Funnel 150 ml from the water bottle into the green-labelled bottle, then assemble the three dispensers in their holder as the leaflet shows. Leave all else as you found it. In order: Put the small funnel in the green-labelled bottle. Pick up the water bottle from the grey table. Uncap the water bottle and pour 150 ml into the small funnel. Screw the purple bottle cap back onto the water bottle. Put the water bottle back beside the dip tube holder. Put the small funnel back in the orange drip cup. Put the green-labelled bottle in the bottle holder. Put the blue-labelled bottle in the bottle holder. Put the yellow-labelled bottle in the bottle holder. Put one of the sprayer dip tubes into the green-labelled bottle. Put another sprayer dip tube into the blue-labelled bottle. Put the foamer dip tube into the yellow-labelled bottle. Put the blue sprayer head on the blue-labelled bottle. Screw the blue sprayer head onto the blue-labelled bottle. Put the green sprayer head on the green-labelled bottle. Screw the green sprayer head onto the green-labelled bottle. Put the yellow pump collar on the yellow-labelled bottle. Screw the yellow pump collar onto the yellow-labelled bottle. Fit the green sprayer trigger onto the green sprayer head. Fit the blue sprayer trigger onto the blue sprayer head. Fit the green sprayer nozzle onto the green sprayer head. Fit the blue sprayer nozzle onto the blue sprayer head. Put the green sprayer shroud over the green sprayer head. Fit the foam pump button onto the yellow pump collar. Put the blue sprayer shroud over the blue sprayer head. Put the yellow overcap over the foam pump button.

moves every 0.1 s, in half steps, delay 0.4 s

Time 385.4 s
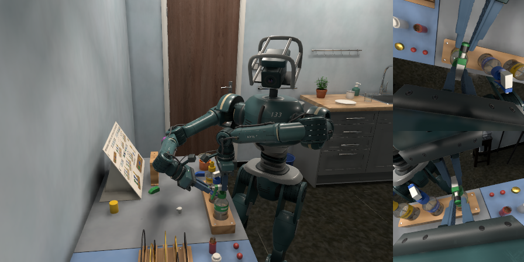C519 R511647493581558510512501401014e474616562 L526645494500600499489501599014e593573464

R519500501 L490500501
R521500502498498499500 L490500501
R518500502 L490500501
hold
R510500499 L494500501
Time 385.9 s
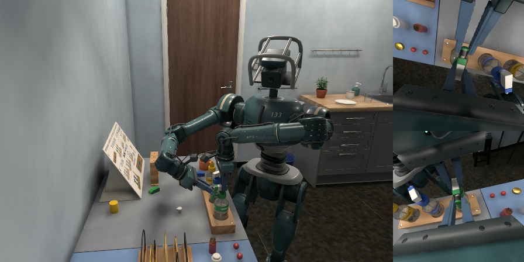C519 R513646494580559509511501401014e473615563 L526645494500600499489501599014e592573464

R506500499 L499500502
hold
L499500502
R503500499
hold
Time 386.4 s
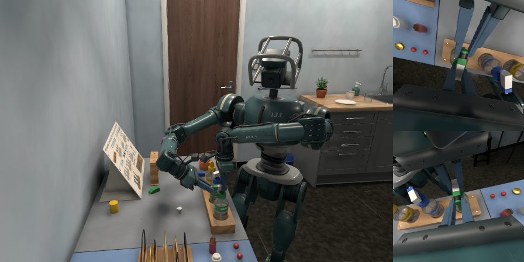C519 R514646494580559509511500401014e473615563 L526645494501600499489501599014e592573465

R503500499500500500516
hold
hold
hold
R496498499
